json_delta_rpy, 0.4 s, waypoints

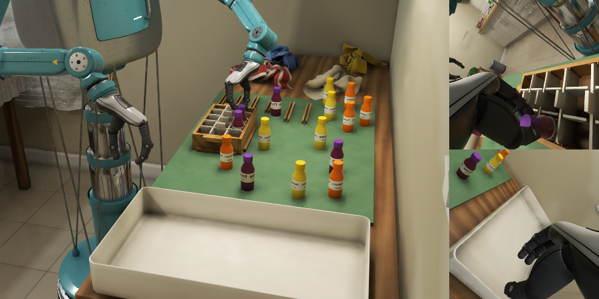R 463 -327 1001, 9 -24 -97, 94 35 0, 42, tips 15 18 124, 21 75 126, 4 75 126. L 378 217 918, 20 -8 -98, 30 95 -2, 17, tips 15 -27 124, 21 -59 126, 5 -60 125. Base. Camera 1270 -1045 1560, -53 71 -46, 80 60 0

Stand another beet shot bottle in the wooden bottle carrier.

{"right": {"position": {"x": 0.2, "y": 0.0, "z": 0.2}, "thumb": {"thumb_x": 0.1, "thumb_y": -0.3, "thumb_z": 0.0}, "index": {"index_x": -0.1, "index_y": 0.2, "index_z": 0.2}, "middle": {"middle_x": 0.0, "middle_y": 0.2, "middle_z": 0.1}}, "left": {"position": {"x": -0.2, "y": 0.1, "z": -1.0}, "rotation": {"roll": 0.1, "pitch": 0.0, "yaw": 0.1}, "grip": 0.23, "thumb": {"thumb_x": -0.1, "thumb_y": 3.2, "thumb_z": 0.1}, "index": {"index_x": 0.4, "index_y": -2.8, "index_z": 0.2}, "middle": {"middle_x": -0.1, "middle_y": -2.6, "middle_z": -0.1}}, "base": {"forward": -0.1, "left": 0.1, "turn_left": 0.0}}
